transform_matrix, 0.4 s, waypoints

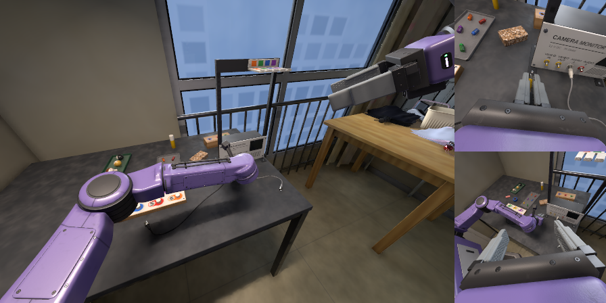R 442 -205 1182, 42 72 -55, 86 -51 0, 94. L 650 19 822, 74 30 -60, 38 -93 0, 9. Base. Camera 139 1 1256, 82 1 -57, 1 -100 0
right matrix: 0.280 0.862 0.421 0.442 0.478 -0.506 0.718 -0.205 0.833 0.000 -0.554 1.182; gripper: 0.094
left matrix: 0.560 0.375 0.738 0.650 0.224 -0.927 0.301 0.019 0.797 -0.003 -0.604 0.822; gripper: 0.009
base: 0.000 0.000 0.000

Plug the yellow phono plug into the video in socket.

right matrix: 0.280 0.863 0.421 0.441 0.477 -0.506 0.719 -0.205 0.833 0.000 -0.553 1.182
left matrix: 0.561 0.375 0.738 0.687 0.222 -0.927 0.303 -0.011 0.798 -0.006 -0.603 0.803; gripper: 0.000
